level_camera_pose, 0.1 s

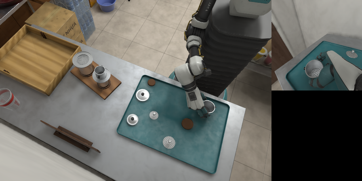R 349 876 352, 66 75 -6, -8 0 -100, 62, tips 15 9 125, 23 86 126, 6 86 125, -10 40 62, -21 39 57. Base. Camera 943, 0 89 45, 100 0 0
R587719338566575494492500400062t500500500i500500500m500500500r500500500l500500500 B500500500

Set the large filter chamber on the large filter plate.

R578713337565575488482500402047t501514499i499492500m499491499r500500497l501500498
